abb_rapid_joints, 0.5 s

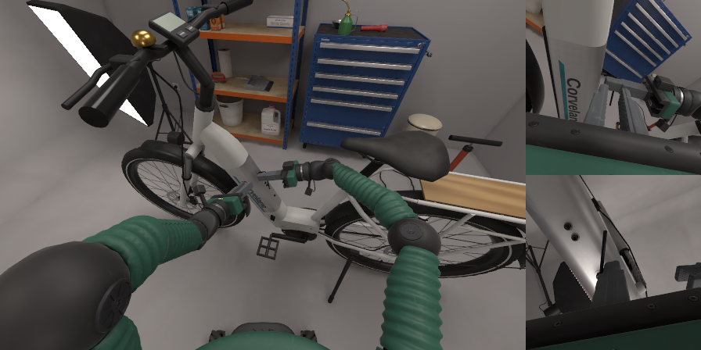R joints 31 72 63 63 14 52 97, 678 6 677, 20 92 -35, -95 26 14, 0. L joints -19 14 -15 134 -31 -47 47, 587 58 725, 86 -43 -27, -28 -85 44, 18. Torso joints 245. Base. Head 0 44. Camera 115 -1 1236, 72 0 -70, 0 -100 0
T_ROB_R: MoveAbsJ [31.3,71.6,63.2,62.9,14.1,51.8,96.6], vmax, fine, tool0;
T_ROB_R: g_MoveTo 0.0;
T_ROB_L: MoveAbsJ [-19.4,13.7,-15.3,134.5,-30.8,-47.1,47.2], vmax, fine, tool0;
T_ROB_L: g_MoveTo 18.1;
Set_torso [244.7];
Set_base [0.0,0.0,0.0];
Set_head [0.1,44.0];

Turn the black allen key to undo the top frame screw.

T_ROB_R: MoveAbsJ [19.6,69.5,52.4,43.8,8.3,61.3,110.9], vmax, fine, tool0;
T_ROB_L: MoveAbsJ [-19.5,13.7,-15.3,134.5,-30.7,-47.1,47.2], vmax, fine, tool0;
Set_base [-0.1,0.0,0.0];
Set_head [0.0,44.0];
